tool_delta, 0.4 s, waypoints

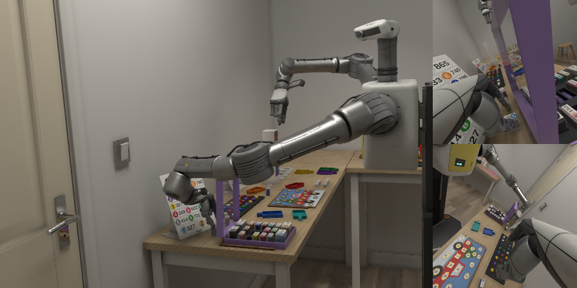R 277 264 2200, -1 100 -1, -43 -1 -90, 23, tips 14 24 134, 16 79 135, 6 46 80, -11 44 71. L -37 552 1708, 33 94 11, -33 22 -92, 17, tips 15 -27 134, 17 -74 135, 7 -47 80, -11 -44 71. Base. Camera 609, -1 16 99, 100 6 0

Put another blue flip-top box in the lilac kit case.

R500500500t500500500i500499500m500500500r500500499 L493509526499501502501t500500499i500500500m500500500r500500500 B500500500
